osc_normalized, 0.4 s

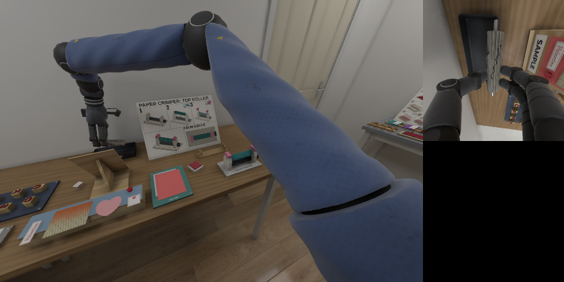R 825 318 129, 8 20 -98, -99 -9 -10, 22, tips 0 -22 176, 15 21 178, -15 22 178. Base. Head -15 31. Camera 143 -24 472, 82 -22 -52, -26 -96 0

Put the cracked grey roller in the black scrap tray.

[0.256, 0.116, -0.161, 0.002, 0.003, -0.012, 0.92, 0.000, 0.000, 0.000, 0.000, 0.000, 0.000, 0.000, 0.000, 0.000, 0.000, 0.000, 0.000, 0.000, 0.000]
